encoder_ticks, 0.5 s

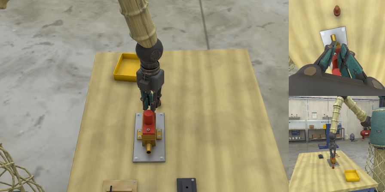R joints 131 14 -9 115 -7 -15 -33, 632 -376 105, -1 1 -100, 40 -92 -1, 16. Torso joints 791. Base. Camera 15 -1209 1026, 44 62 -65, 79 -61 -5
3536,2202,1948,3351,1973,1872,1673,16,791,0,0,2048

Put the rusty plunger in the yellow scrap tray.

3519,2162,2011,3274,1932,1803,1627,45,791,0,0,2048
